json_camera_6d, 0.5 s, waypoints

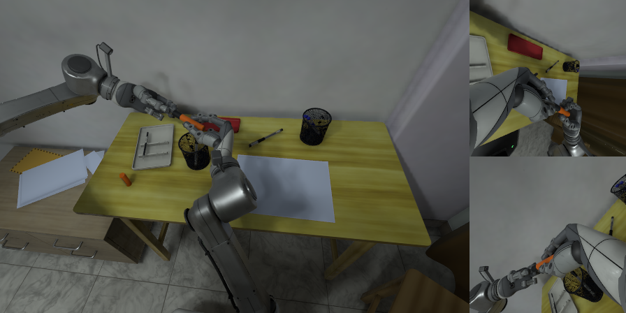R -102 -87 588, -81 -44 38, 59 -61 53, 8, tips 16 33 136, 22 57 134, 9 59 131, -12 46 60. L -172 -121 615, 80 48 -37, -40 -3 -91, 5, tips 17 -39 134, 26 -61 135, 7 -60 133, -11 -45 63. Base. Camera 627, -6 -62 -78
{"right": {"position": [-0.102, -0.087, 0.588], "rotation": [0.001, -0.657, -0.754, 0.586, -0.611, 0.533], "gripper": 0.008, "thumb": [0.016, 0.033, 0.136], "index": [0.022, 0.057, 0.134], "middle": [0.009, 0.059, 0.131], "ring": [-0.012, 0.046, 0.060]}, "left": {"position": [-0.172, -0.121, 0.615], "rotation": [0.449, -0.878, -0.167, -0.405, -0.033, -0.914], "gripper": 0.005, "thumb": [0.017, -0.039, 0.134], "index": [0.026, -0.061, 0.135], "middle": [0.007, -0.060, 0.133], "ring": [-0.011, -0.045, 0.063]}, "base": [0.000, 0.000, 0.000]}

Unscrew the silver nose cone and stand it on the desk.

{"right": {"position": [-0.102, -0.087, 0.588], "rotation": [0.001, -0.656, -0.754, 0.586, -0.611, 0.533], "gripper": 0.000, "thumb": [0.022, 0.068, 0.122], "index": [0.022, 0.042, 0.127], "middle": [0.006, 0.049, 0.127], "ring": [-0.012, 0.046, 0.060]}, "left": {"position": [-0.172, -0.121, 0.615], "rotation": [0.451, -0.877, -0.165, -0.403, -0.036, -0.914], "gripper": 0.000, "thumb": [0.017, -0.050, 0.131], "index": [0.024, -0.053, 0.132], "middle": [0.007, -0.058, 0.133], "ring": [-0.011, -0.046, 0.060]}, "base": [0.000, 0.000, 0.000]}
